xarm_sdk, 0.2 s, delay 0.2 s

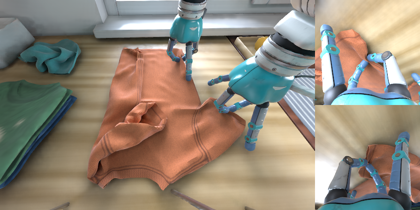R 287 -163 10, -2 6 -100, -18 98 7, 0, tips 0 -9 118, 85 0 118, 0 4 115, -87 0 116. L 481 -73 10, 3 2 -100, 17 -98 -2, 0, tips 0 8 117, 89 0 114, 0 -5 115, -89 0 114. Base. Head 0 56. Camera 148 0 239, 56 0 -83, 0 -100 0
right.set_servo_cartesian([286.6, -162.7, 10.1, 176.3, -0.7, -169.7])
right.set_gripper_position(0)
right.move_thumb(0.0, -8.7, 117.7)
right.move_index(84.8, 0.0, 117.6)
right.move_middle(0.0, 3.5, 114.6)
right.move_ring(-87.2, 0.0, 115.6)
left.set_servo_cartesian([481.5, -73.4, 10.1, -179.1, -2.2, 9.9])
left.set_gripper_position(2)
left.move_thumb(0.0, 8.3, 117.3)
left.move_index(89.4, 0.0, 114.3)
left.move_middle(0.0, -5.4, 115.3)
left.move_ring(-89.4, 0.0, 114.2)
base.move(0.0, 0.0, 0.0)
head.move(0.1, 56.1)

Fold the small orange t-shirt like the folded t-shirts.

right.set_servo_cartesian([286.0, -160.0, 7.3, 176.2, -0.7, -169.7])
right.move_thumb(0.0, -1.4, 116.0)
right.move_index(85.5, 0.0, 116.7)
right.move_middle(0.0, -4.0, 113.0)
right.move_ring(-78.8, 0.0, 120.3)
left.set_servo_cartesian([480.9, -70.9, 6.9, -179.1, -2.2, 9.9])
left.set_gripper_position(0)
left.move_thumb(0.0, 0.0, 114.6)
left.move_index(82.0, 0.0, 119.2)
left.move_middle(0.0, 5.6, 111.1)
left.move_ring(-82.7, 0.0, 118.5)
